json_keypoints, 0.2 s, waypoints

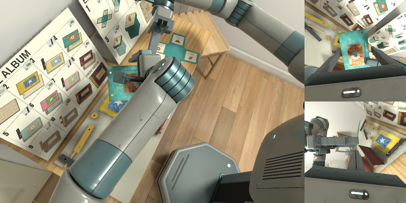R 569 -61 222, -27 84 -48, 31 -39 -87, 1. L 577 4 205, 44 -28 -85, 54 -68 50, 128. Base. Camera 433 277 732, 11 -42 -90, -86 -50 13
{"right": {"points": [601.2, -162.0, 279.5, 565.9, -57.3, 231.4, 572.4, -65.5, 213.4]}, "left": {"points": [523.9, 37.2, 307.0, 616.6, -46.1, 241.4, 537.3, 54.2, 167.8]}, "base": [0.0, 0.0, 0.000]}

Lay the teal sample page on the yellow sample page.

{"right": {"points": [601.2, -162.1, 279.3, 566.0, -57.5, 231.0, 572.2, -65.3, 213.7]}, "left": {"points": [523.9, 36.9, 307.2, 610.9, -39.3, 236.3, 542.8, 46.8, 173.2]}, "base": [0.0, 0.2, 0.000]}
